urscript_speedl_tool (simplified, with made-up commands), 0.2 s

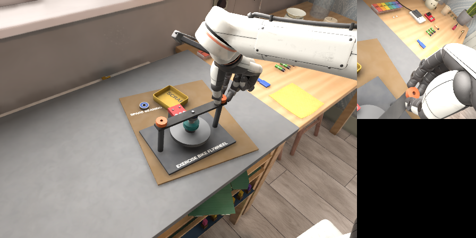R 164 500 605, 0 100 0, 59 0 80, 16, tips 24 49 176, 35 89 178, 8 85 178, -14 58 84, -30 58 75. Base. Camera 641, 5 70 71, 100 -7 0

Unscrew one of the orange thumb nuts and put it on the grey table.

speedl(in_tool([-0.008, 0.001, -0.005, 0.01, -0.02, -1.27]), a=5)
rq_move(252)
set_thumb([-0.001, -0.015, 0.010])
set_index([0.000, 0.005, 0.005])
set_middle([0.001, 0.004, 0.005])
set_ring([0.000, 0.001, -0.006])
set_little([-0.002, 0.002, -0.005])
set_base([0.000, 0.000, 0.00])
